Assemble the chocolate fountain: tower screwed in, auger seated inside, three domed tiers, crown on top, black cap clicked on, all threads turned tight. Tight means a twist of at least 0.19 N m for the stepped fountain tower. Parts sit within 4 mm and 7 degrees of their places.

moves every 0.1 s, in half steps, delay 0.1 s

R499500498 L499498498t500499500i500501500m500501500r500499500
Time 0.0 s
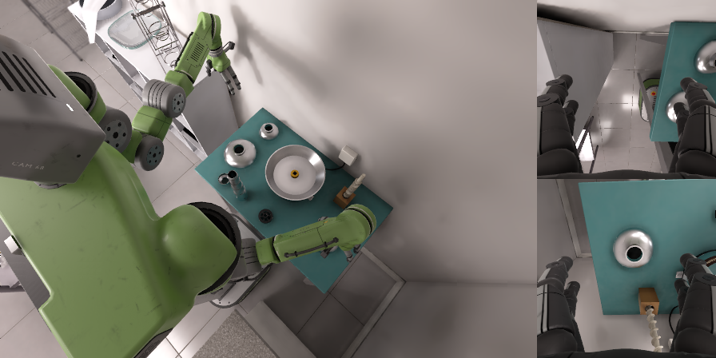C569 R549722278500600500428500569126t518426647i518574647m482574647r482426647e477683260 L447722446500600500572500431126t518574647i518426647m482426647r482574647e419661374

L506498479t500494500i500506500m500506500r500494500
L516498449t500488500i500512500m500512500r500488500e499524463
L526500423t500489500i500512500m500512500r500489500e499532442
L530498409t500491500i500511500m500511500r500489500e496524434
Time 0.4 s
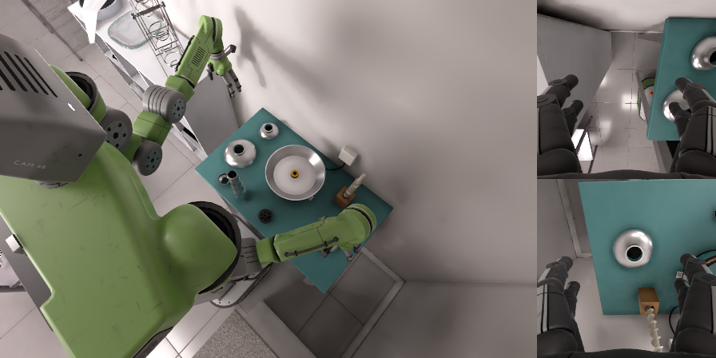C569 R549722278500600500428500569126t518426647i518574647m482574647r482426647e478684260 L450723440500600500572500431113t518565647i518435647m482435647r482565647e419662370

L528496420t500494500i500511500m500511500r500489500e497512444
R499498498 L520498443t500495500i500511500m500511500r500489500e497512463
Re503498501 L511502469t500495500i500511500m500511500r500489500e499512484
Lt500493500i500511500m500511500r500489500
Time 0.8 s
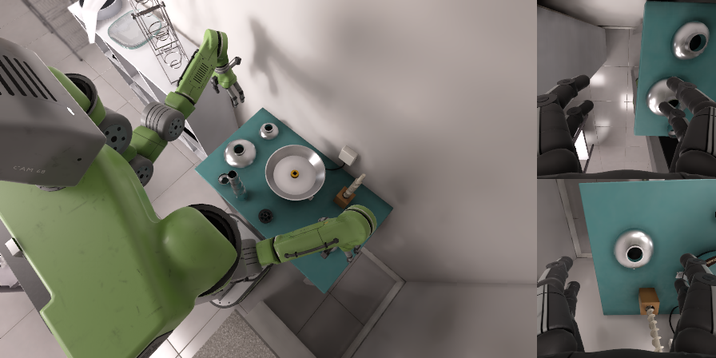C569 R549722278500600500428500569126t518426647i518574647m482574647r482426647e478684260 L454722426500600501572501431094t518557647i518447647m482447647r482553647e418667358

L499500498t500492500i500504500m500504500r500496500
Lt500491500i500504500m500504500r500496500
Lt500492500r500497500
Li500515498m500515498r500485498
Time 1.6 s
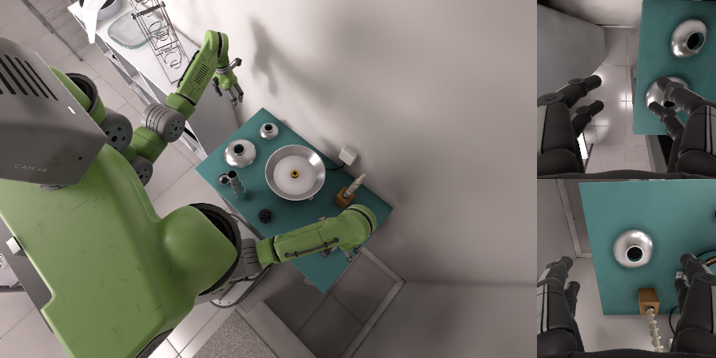C569 R549722278500600500428500569126t518426647i518574647m482574647r482426647e478683260 L455722425500600500572500431067t518544647i518461647m482461647r482539647e418667358

hold
hold
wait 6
B497502497
B489507489
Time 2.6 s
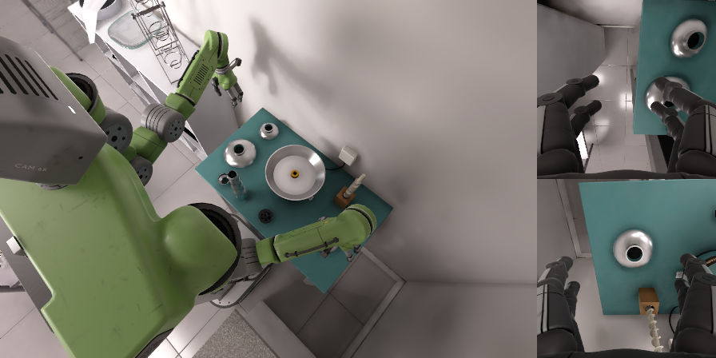C569 R549722278500600500428500569126t518426647i518574647m482574647r482426647e478683260 L455722425500600500572500431068t518543647i518458647m482458647r482542647e418667357

L497498497 B477514476
B465522464
B456528455
B450532449
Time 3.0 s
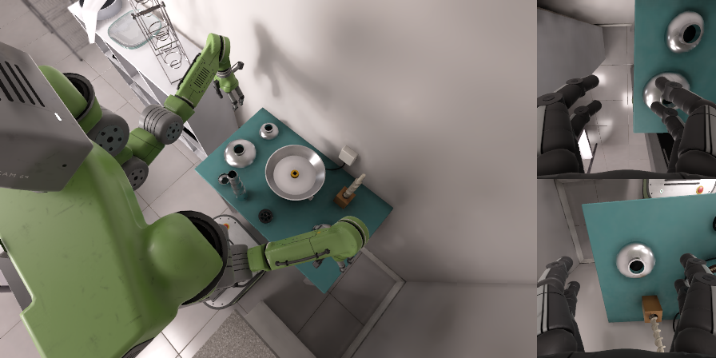C569 R540723268499600500432500573126t518426647i518574647m482574647r482426647e466683254 L456723420499600500568500427068t518543647i518458647m482458647r482542647e413667355

B447534445
B447535445
B452532450
B459527457
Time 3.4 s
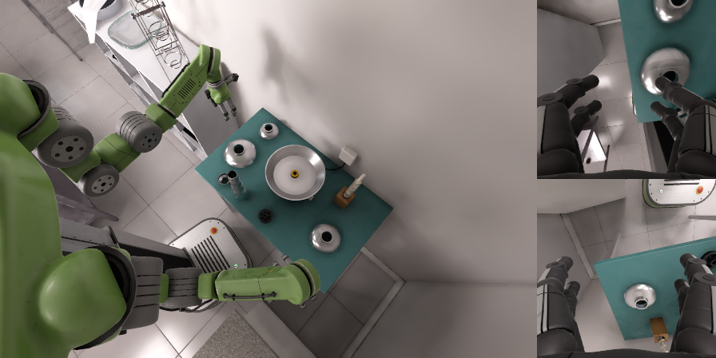C569 R510722244500600500444500583126t518426647i518574647m482574647r482426647e437683242 L450722407500600500556500417068t518543647i518458647m482458647r482542647e400667350

B468520466
B479513478
B491506490
hold
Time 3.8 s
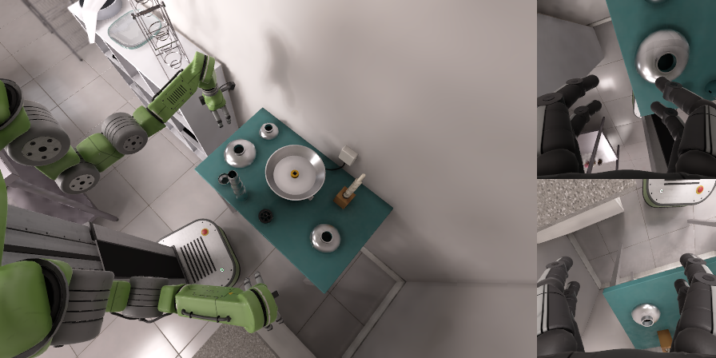C569 R489722233500600500453500588126t518426647i518574647m482574647r482426647e417683237 L446722401500600500547500412068t518543647i518458647m482458647r482542647e391667349

hold
hold
hold
hold
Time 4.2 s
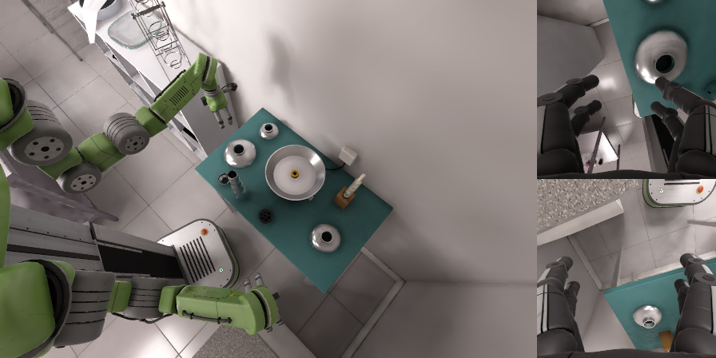C569 R491723232500600500453500588126t518426647i518574647m482574647r482426647e417683237 L448722401500600500547500412068t518543647i518458647m482458647r482542647e391667349

hold
hold
L502500499
hold
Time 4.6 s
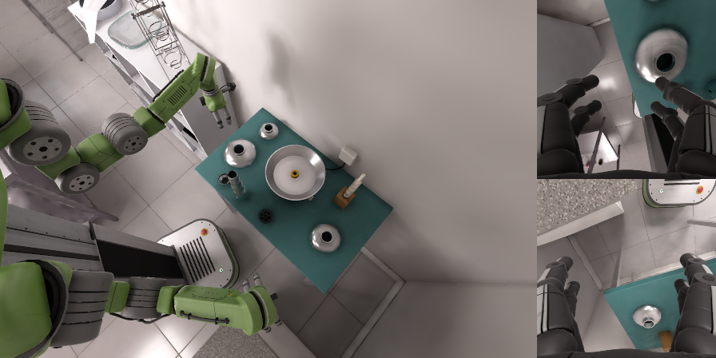C569 R489722232500600500453500588126t518426647i518574647m482574647r482426647e417683237 L447722401500600500547500412068t518543647i518458647m482458647r482542647e391667349

hold
R497494499 L497494499
R495480497e500482500 L496480499e500482500
R496464499e500466500 L496462499e500466500
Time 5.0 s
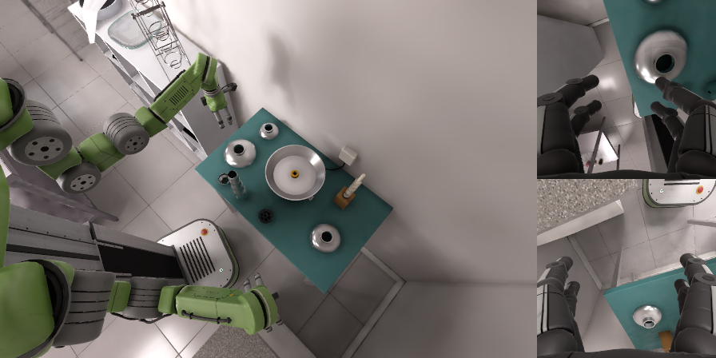C569 R490722232500600500453500588126t518426647i518574647m482574647r482426647e417683237 L448722401500600500547500412068t518543647i518458647m482458647r482542647e391667349

R497452499e502456499 L497450499e501456502
R497452499e502454499 L497452499e501456502
R499460498e502458499 L499460498e500458500
R500476500e500472500 L499476498e500470500
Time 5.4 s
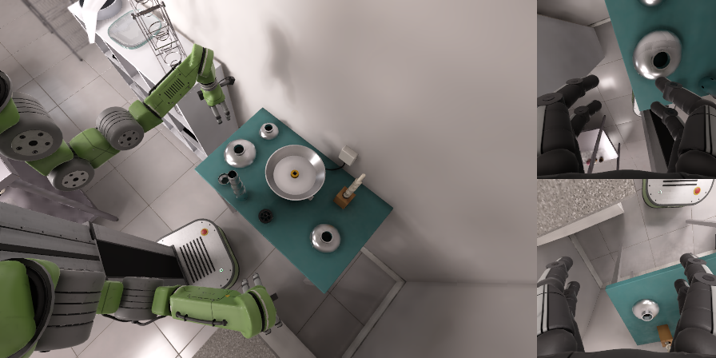C569 R490713232500600500453500588126t518426647i518574647m482574647r482426647e417675237 L447713401500600500547500412068t518543647i518458647m482458647r482542647e391659349

hold
hold
L498498501
R497498499
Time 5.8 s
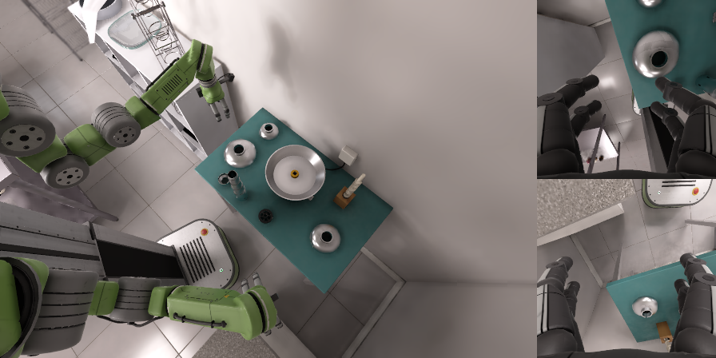C569 R490710232500600500453500588126t518426647i518574647m482574647r482426647e417671237 L447710401500600500547500412068t518543647i518458647m482458647r482542647e391655349

hold
R502494514503488497500t500505500i500495500m500495500r500505500
R511488543510466493500t500511500i500489500m500489500r500511500
R519480569519446486500t500511500i500489500m500489500r500511500e503496501
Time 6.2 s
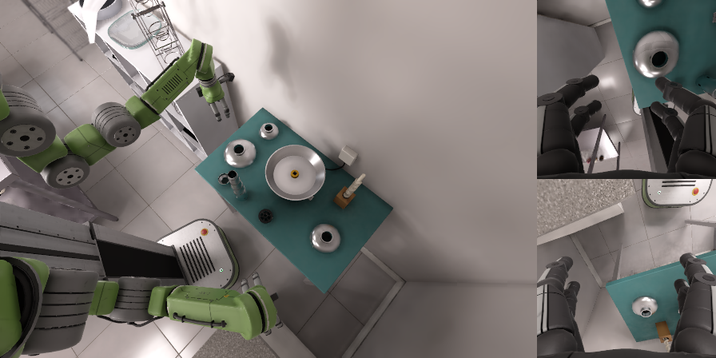C569 R490710233501600501451500587126t518427647i518572647m482572647r482428647e417671237 L447710401500600500547500412068t518542647i518458647m482458647r482542647e391655349

R525476588523432480500t500509499i500489499m500489499r500511499e505496503
R523474600520422477500t500507500i500489500m500489500r500511500
R516474604512418477500t500505500i500489500m500489500r500511500
R503478604502414480500t500506500i500488500m500488500r500512500
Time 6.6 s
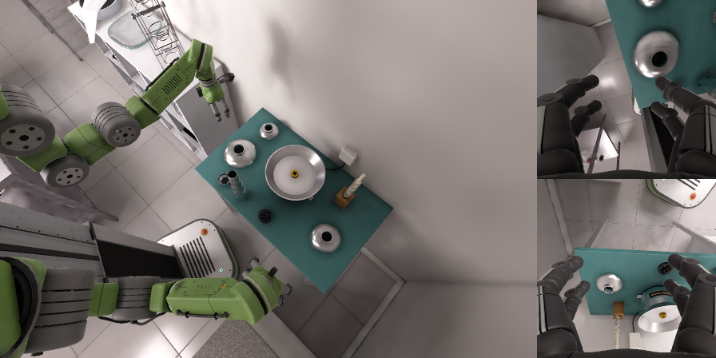C569 R495706251509598516417498555100t518441647i518557647m482557647r482443647e418671238 L447710401500600500547500412068t518543647i518458647m482458647r482542647e391655349

R488482604493410483500t500507500i500489500m500489500r500511500
R480484603488408487500t500508500i500489500m500489500r500511500
R476484604484406488500t500508500i500489500m500489500r500511500e524484524
R476484604482406491500t500509500i500495500m500495500r500505500e531488532
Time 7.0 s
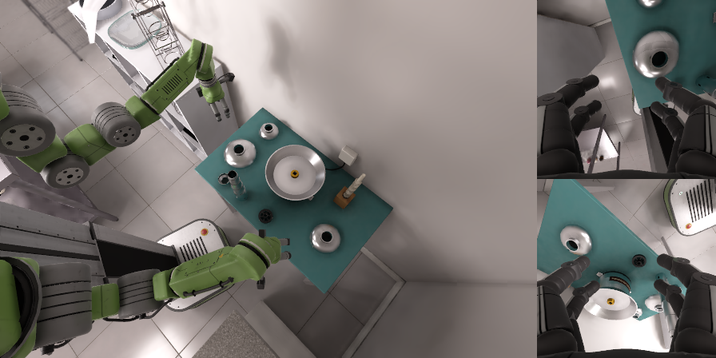C569 R495702273508598518401509495078t518449647i518544647m482544647r482456647e420668241 L447710401500600500547500412068t518543647i518458647m482458647r482542647e391655349

R474484604483408493500t500509500i500495500m500495500r500505500e536488541
R475486602486408496500t500509500
R475486602487406498500t500502500i500492499m500492499r500508499e534476554
R473486603487404498500t500513498i500477495m500477495r500523495
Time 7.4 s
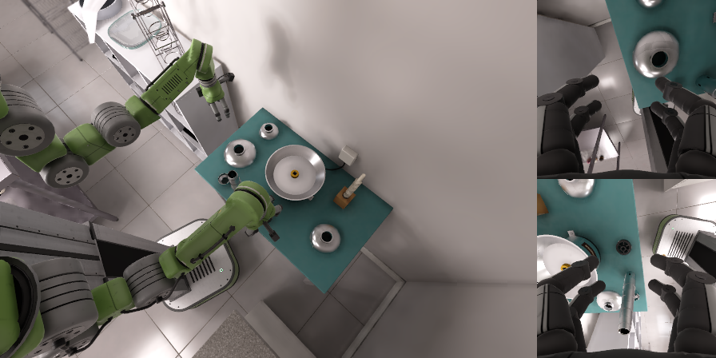C569 R490699294504600509427509433060t518460647i518537647m482537647r482463647e427665248 L447710401500600500547500412068t518543647i518458647m482458647r482542647e391655349

R473486603487406500500t500501500i500499500m500499500r500501500
R472486599490406503500t500501500i500507501m500507501r500493501
R468488592493406504500
R459496576497404503500
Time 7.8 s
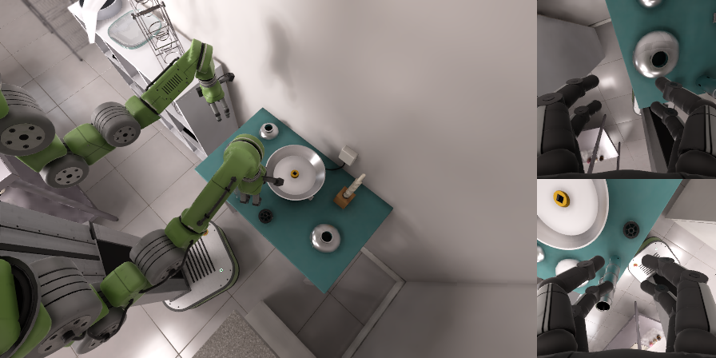C569 R484697316500600500486500401048t518465646i518529646m482529646r482470646e434656262 L447710401500600500547500412068t518543647i518458647m482458647r482542647e391655349

R443504553501404502500e489494524
R433512533503408501500e475512506
R429516520504412501500e471526494 Le503500501
R438512511506426500500
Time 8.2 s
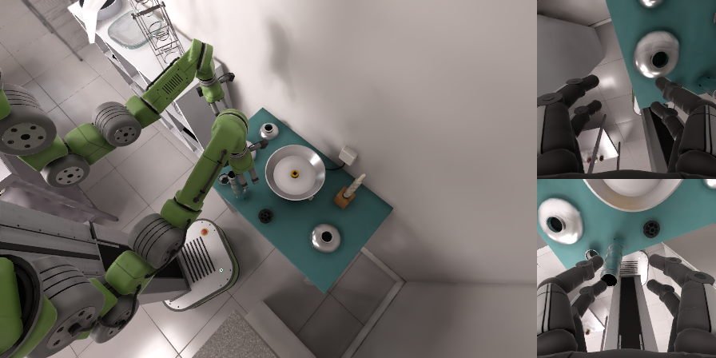C569 R474698329499600497552498415055t518465646i518535647m482535647r482465647e432654268 L447710401500600500547500412068t518543647i518458647m482458647r482542647e391655349

R458510505504448501500 L499498496
R478506503502472499500
hold
R497500499
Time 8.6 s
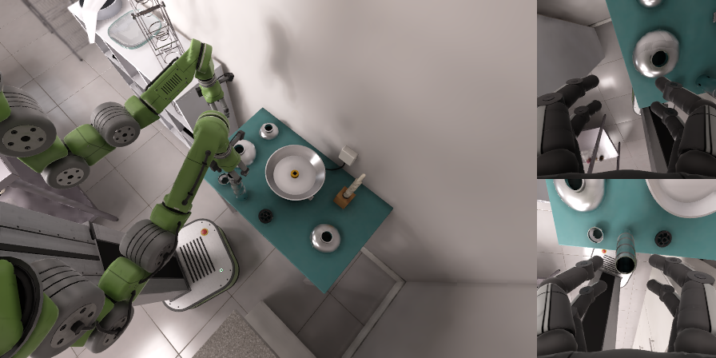C569 R464700331500600500581500442055t518465646i518535647m482535647r482465647e427656266 L447710401500600500547500412068t518543647i518458647m482458647r482542647e391655349

hold
hold
hold
hold
